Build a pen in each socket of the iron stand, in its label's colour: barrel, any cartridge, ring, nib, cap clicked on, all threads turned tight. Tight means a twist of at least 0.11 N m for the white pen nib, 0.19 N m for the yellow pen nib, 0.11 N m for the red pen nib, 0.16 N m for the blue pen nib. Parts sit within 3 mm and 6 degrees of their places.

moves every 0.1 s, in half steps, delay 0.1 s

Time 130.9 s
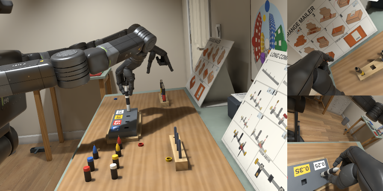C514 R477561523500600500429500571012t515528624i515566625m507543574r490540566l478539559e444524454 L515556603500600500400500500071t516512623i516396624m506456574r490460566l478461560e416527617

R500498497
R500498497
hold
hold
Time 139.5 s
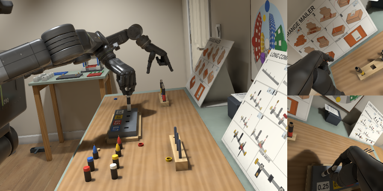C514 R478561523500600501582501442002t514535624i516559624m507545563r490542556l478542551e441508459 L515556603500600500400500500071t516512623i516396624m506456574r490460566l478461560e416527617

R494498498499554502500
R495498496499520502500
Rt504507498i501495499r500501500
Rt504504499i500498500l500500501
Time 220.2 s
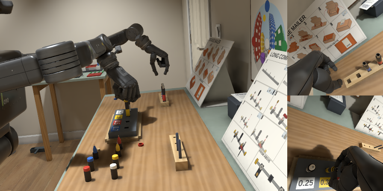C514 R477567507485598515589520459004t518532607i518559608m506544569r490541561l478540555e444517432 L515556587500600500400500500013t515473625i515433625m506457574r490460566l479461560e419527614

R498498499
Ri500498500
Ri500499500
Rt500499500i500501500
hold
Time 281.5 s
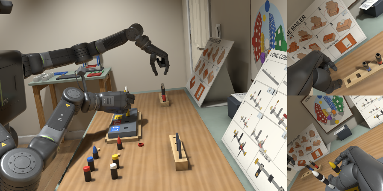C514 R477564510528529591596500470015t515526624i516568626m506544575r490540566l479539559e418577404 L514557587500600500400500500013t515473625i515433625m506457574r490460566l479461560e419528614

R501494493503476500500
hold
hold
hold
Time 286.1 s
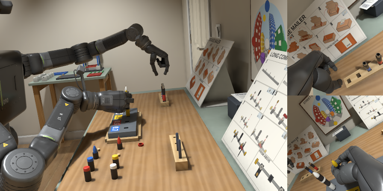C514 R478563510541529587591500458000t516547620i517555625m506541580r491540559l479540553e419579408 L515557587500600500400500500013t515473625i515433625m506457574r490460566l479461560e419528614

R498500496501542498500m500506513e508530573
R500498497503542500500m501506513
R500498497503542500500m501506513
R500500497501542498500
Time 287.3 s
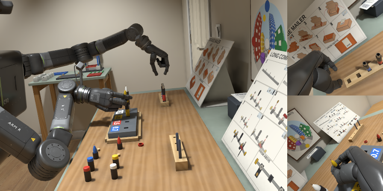C514 R479563509586529543545500411000t517547620i517556625m507545584r491540559l479540553e421588443 L514557587500600500400500500013t515473625i515433625m506457574r490460566l479461560e419528614

Rt500499499i500502501m500502501
Rt500499499i500503501
Rt500499499i500503500
Rt500500499
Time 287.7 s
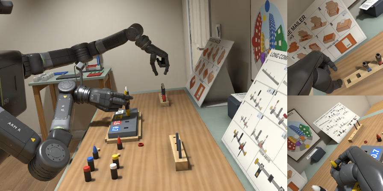C514 R479563508586528542544500410000t517543621i517558626m507545583r491540559l479540553e421588443 L515556587500600500400500500013t515473625i515433625m506457574r490460566l479461560e419527614

Rt499495501i499505500m500499499r500500501l500500501
Rt499487502i499508500m500499497r500500503l500500503
Rt499484503m499498492r500500504
Rt499490503i499503500m499498493r500500504l500500503
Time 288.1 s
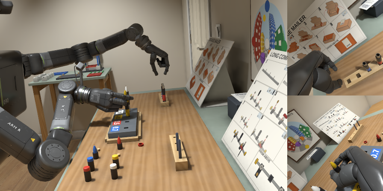C514 R479563508586528542544500410002t516537622i516563626m507545583r491540560l479540554e421588443 L515556587500600500400500500013t515473625i515433625m506457574r490460566l479461560e419528614

Ri499501500m499499495r499501503
Rr500500502l500500502
Rr500500502
Rm500500499l500500501
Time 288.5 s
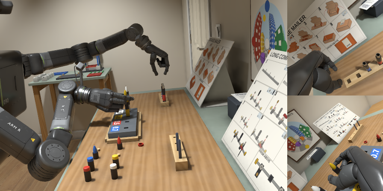C514 R479563508586528542544500410014t515527625i515566626m506544575r490540565l478540558e421588443 L514556587500600500400500500013t515473625i515433625m506457574r490460566l479461560e419528614

hold
Rl500499501
R498498499l501499502
Rl501499501
R498498499500486500500
R498498496500460500500e496496425
R499498492500440500500
R499498492500430500500e488478368
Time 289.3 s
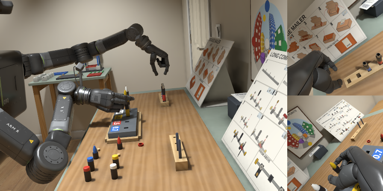C514 R479564509581528552554500416014t515527625i515566626m506544575r490540566l479539559e421588437 L515557588500600500400500500013t515473625i515433625m506457574r490460566l479461560e419527614

R498498493500428500500
R498496496501430498500e487448372
R498496499501430498500
R500498500500428500500
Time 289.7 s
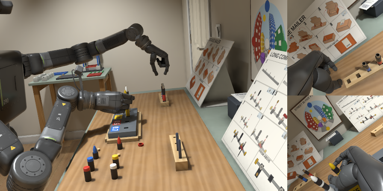C514 R478564509547528583587500451014t515527625i515566626m506544575r490540566l479539559e419582411 L515556587500600500400500500013t515473625i515433625m506457574r490460566l479461560e419528614

R501496496500444500500
R502494494501470498500
R500496497
R498496499500498500500
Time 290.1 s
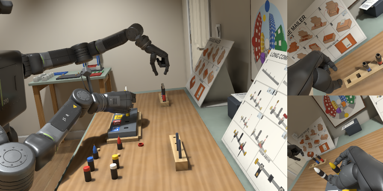C514 R477564509514528595599500486014t515527625i515566626m506544575r490540566l479539559e418570396 L515556587500600500400500500013t515473625i515433625m506457574r490460566l479461560e419527614

hold
hold
Rt500504500i500497500
Rt500506500i500495500
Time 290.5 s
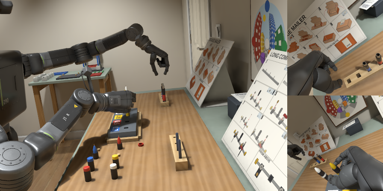C514 R477563509513528595599500487014t515527625i515566626m506544575r490540566l479539559e418569396 L514556587500600500400500500013t515473625i515433625m506457574r490460566l479461560e419528614

Ri500495500
Rt500505500i500494500
Rt500505500i501494500
Rt500505500i501494500
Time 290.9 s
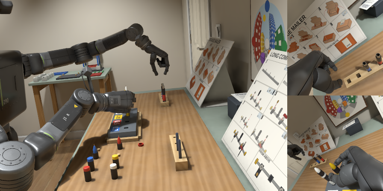C514 R477563509513528595599500486005t515533625i515561626m506544575r490540566l479539559e418569396 L515556587500600500400500500013t515473625i515433625m506457574r490460566l479461560e419528614

Rt500505500i501494500
Rt500505500i501494500
hold
Rt502523490i504477489m500500498r500500499l500500499
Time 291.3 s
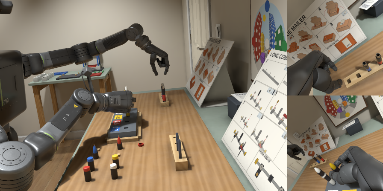C514 R477563509513528595599500486000t515537625i516555627m506544575r490540566l479539559e418569396 L515556587500600500400500500013t515473625i515433625m506457574r490460566l479461560e419527614

Rt506544473i509458471m500500497r500500497l500500497
Rt510554456i513451453m500500497
Rt510551458i512456458m500500497r500500497l501500497
Rt511548461i512455458m500500497r500500497l501501498
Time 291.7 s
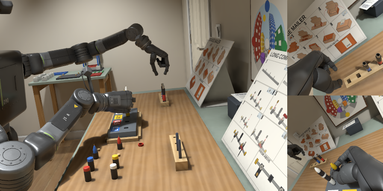C514 R477563509513528595599500487000t514542623i517549624m506544572r490540563l479539557e418569396 L514556587500600500400500500013t515473625i515433625m506457574r490460566l479461560e419527614

Rt511544464m500500497l501501498
Ri508462474m500496506r500500498l500500498
Rm500500511
Rm500501511
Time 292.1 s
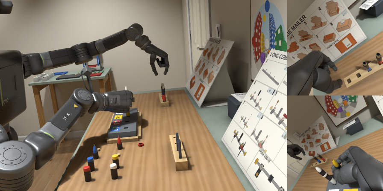C514 R477563510513528595599500487000t513548620i517554624m506543570r491540560l479540554e419570396 L514556587500600500400500500013t515473625i515433625m506457574r490460566l479461560e419527614

Rm499506515
Ri508461474m499507515
Rm499507515
Rm499508515
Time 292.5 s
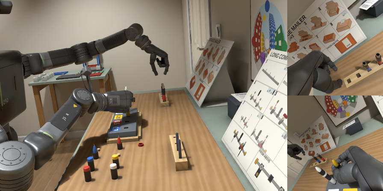C514 R477563510513528595599500486000t514549620i517556625m506541577r491540560l479539554e418570396 L514556587500600500400500500013t515473625i515433625m506457574r490460566l479461560e419527614

Rm499509516
hold
Rm501509516
hold
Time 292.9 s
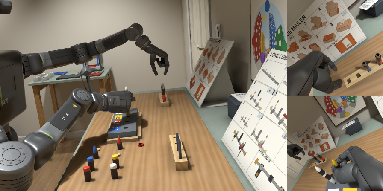C514 R477563510513528595599500486000t515549620i517556625m504541579r491540560l479539554e418570396 L514556587500600500400500500013t515473625i515433625m506457574r490460566l479461560e419528614

hold
hold
R504500498501514498500m499510516e499518514
R501500498501530498500
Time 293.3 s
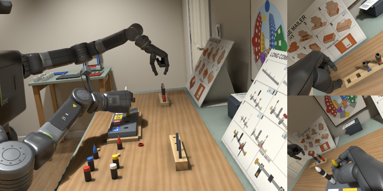C514 R477563509514528595599500485000t515549620i517556625m507540579r491540560l479539554e418569396 L514556587500600500400500500013t515473625i515433625m506457574r490460566l479461560e419528614

R501500498501540498500
R501500498501540498500m496510515
R501500498503540500500m496510515e502544561
R501500498503542500500
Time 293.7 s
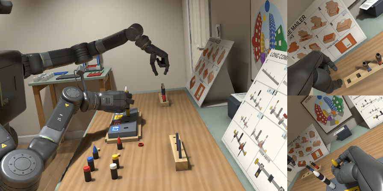C514 R477563510538529588592500461000t515549620i517557625m509543581r491540560l479539554e418578405 L514556587500600500400500500013t515473625i515433625m506457574r490460566l479461560e419528614

R501500496501542498500m497508514
R501498496501542498500m498506513
R503498497501542498500m499503511e508522573
R500496497501542498500m500501509
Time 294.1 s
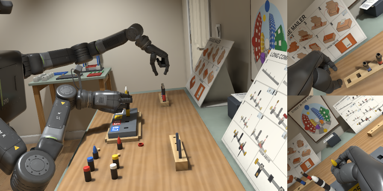C514 R478564509560529574578500437000t518548620i517555624m503545583r491540560l479539554e419586419 L515557588500600500400500500013t515473625i515433625m506457574r490460566l479461560e419528614

R498496496501542498500i507462476m503498507
R498496496503542497500t506542465m503495505
R497496497503542497500e507504575
R497498497501540498500
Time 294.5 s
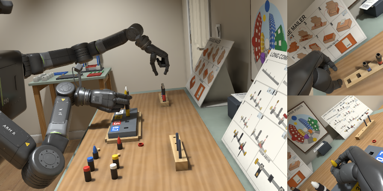C514 R479564509579529555557499418000t517547621i517553623m506544582r491540560l479539554e420589434 L515556587500600500400500500013t515473625i515433625m506457574r490460566l479461560e419527614

R498498496501526498500
R499498494503512500500
hold
hold
